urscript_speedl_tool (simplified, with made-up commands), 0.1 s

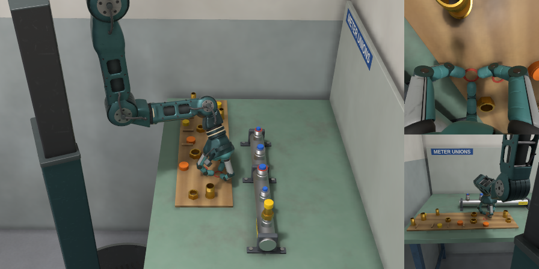R 52 1132 1298, 0 100 0, -60 0 80, 26, tips 0 -22 136, 18 11 136, -18 10 136. Base. Camera 1960, 0 60 80, 100 0 0

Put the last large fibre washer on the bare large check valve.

speedl(in_tool([-0.001, 0.000, -0.040, 0.00, 0.00, 0.00]), a=5)
rq_move(236)
set_thumb([0.000, 0.000, 0.000])
set_index([0.000, 0.000, 0.000])
set_middle([-0.009, 0.000, 0.007])
set_base([0.000, 0.000, 0.00])
